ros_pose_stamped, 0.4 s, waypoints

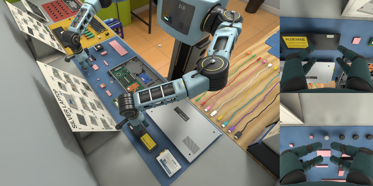R 564 -282 39, -7 0 -100, -2 -100 0, 16, tips 19 -16 109, 19 16 109, -19 16 109, -19 -16 109. L 548 233 62, -17 0 -98, 0 -100 0, 54, tips 18 35 131, 19 -35 131, -19 -35 131, -19 35 131. Base. Camera 703 467 750, -33 -44 -84, -78 62 -2
right_pose: {position: {x: 0.5637, y: -0.2822, z: 0.0386}, orientation: {x: 0.999, y: -0.012, z: -0.034, w: 0.000}}
right_gripper: {position: 0.0162}
right_thumb: {thumb_x: 0.0186, thumb_y: -0.0162, thumb_z: 0.1094}
right_index: {index_x: 0.0186, index_y: 0.0163, index_z: 0.1094}
right_middle: {middle_x: -0.0186, middle_y: 0.0159, middle_z: 0.1087}
right_ring: {ring_x: -0.0186, ring_y: -0.0155, ring_z: 0.1089}
left_pose: {position: {x: 0.5476, y: 0.2325, z: 0.0620}, orientation: {x: -0.996, y: -0.001, z: 0.087, w: 0.001}}
left_gripper: {position: 0.0544}
left_thumb: {thumb_x: 0.0183, thumb_y: 0.0351, thumb_z: 0.1311}
left_index: {index_x: 0.0186, index_y: -0.0354, index_z: 0.1312}
left_middle: {middle_x: -0.0186, middle_y: -0.0349, middle_z: 0.1313}
left_ring: {ring_x: -0.0186, ring_y: 0.0352, ring_z: 0.1312}
base: {forward: 0.0000, left: 0.0000, turn_left: 0.000}

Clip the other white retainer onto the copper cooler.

right_pose: {position: {x: 0.5622, y: -0.2823, z: 0.0078}, orientation: {x: 0.999, y: -0.017, z: -0.034, w: 0.000}}
right_gripper: {position: 0.0155}
right_index: {index_x: 0.0186, index_y: 0.0163, index_z: 0.1093}
right_middle: {middle_x: -0.0186, middle_y: 0.0161, middle_z: 0.1088}
right_ring: {ring_x: -0.0186, ring_y: -0.0162, ring_z: 0.1088}
left_pose: {position: {x: 0.5477, y: 0.2324, z: 0.0620}, orientation: {x: -0.996, y: -0.001, z: 0.087, w: 0.001}}
left_thumb: {thumb_x: 0.0183, thumb_y: 0.0354, thumb_z: 0.1312}
left_index: {index_x: 0.0186, index_y: -0.0358, index_z: 0.1312}
left_middle: {middle_x: -0.0186, middle_y: -0.0353, middle_z: 0.1313}
base: {forward: -0.0001, left: -0.0002, turn_left: 0.000}
